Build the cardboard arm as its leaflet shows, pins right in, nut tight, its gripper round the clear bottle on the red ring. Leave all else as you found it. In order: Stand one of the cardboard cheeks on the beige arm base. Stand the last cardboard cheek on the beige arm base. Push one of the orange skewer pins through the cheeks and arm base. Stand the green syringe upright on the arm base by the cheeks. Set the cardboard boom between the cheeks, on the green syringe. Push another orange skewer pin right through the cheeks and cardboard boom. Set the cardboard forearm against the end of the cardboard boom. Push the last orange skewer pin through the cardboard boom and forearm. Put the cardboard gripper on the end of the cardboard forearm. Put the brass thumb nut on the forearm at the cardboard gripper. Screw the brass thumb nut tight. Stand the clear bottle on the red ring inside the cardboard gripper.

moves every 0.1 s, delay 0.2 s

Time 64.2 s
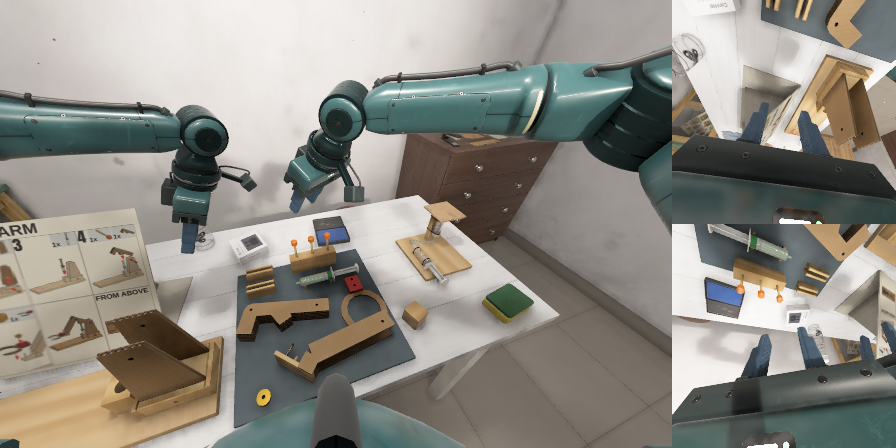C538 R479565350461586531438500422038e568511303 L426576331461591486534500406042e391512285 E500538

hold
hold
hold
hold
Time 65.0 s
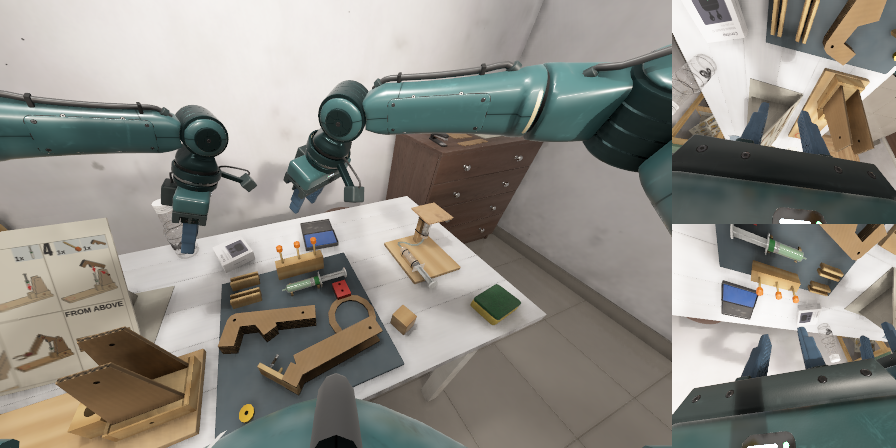C538 R479565350461587531438500422038e570511304 L426576331461591486534500406042e393512288 E500538

R501527518
R501535523
R501538523e493522508
R502536519e492520507
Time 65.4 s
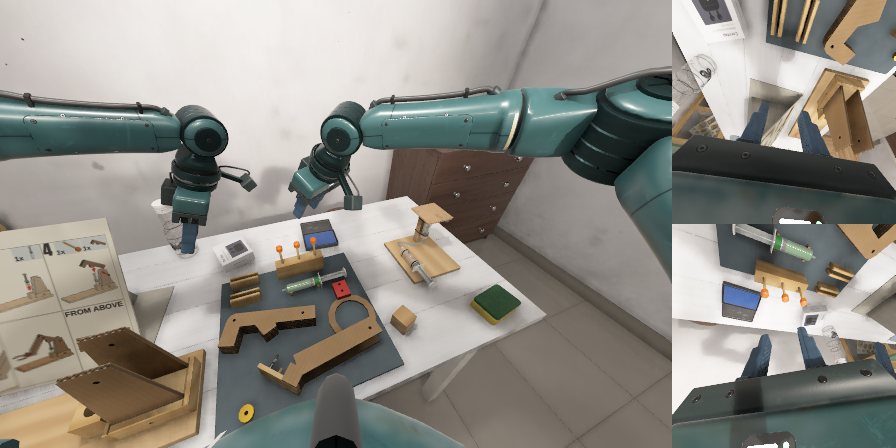C538 R479574356461587531438500422038e569516306 L426576331461591486534500406042e393512288 E500538

R501529511e495516505
R500520504
R501511501
hold
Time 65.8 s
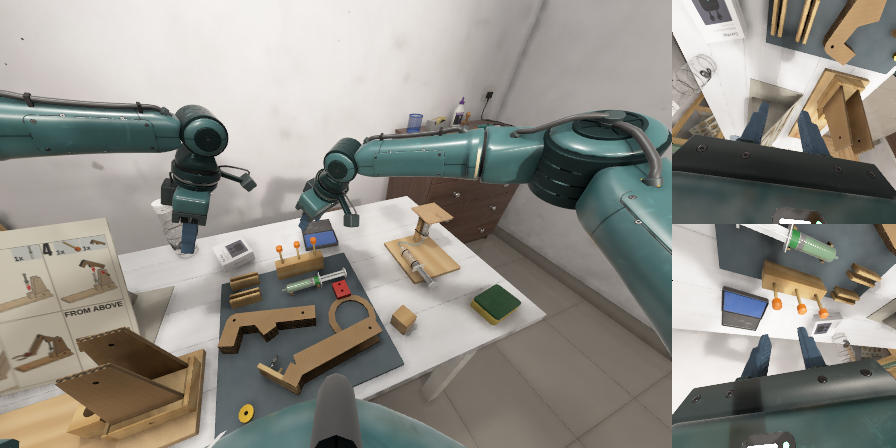C538 R480588363461587531438500422038e565525309 L426576331461591486534500406042e393513288 E500538

hold
hold
hold
R501506500
R501513499
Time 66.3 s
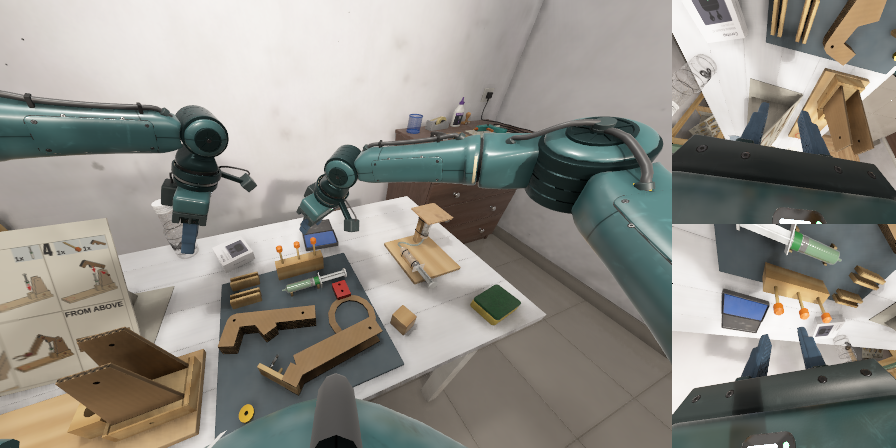C538 R480590363461587531438500422038e565527310 L426577331461591486534500406042e393512288 E500538

R501519499
R501520500
R501518500
R501514500
